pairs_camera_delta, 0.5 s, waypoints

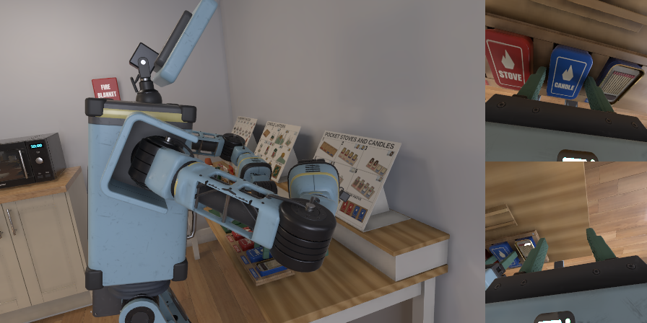R 201 230 865, 10 97 23, 33 19 -93, 68. L 64 303 1086, -3 98 18, 33 18 -93, 68. Base. Camera 1386, -10 -97 -23

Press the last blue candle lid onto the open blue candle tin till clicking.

R: position x=+0 y=+0 z=+1 rotation rx=-0.1 ry=+0.5 rz=+0.3 | L: position x=+2 y=-28 z=+9 rotation rx=+0.4 ry=-3.0 rz=-0.7 | base forward=+0 left=+0 turn_left=+0.0
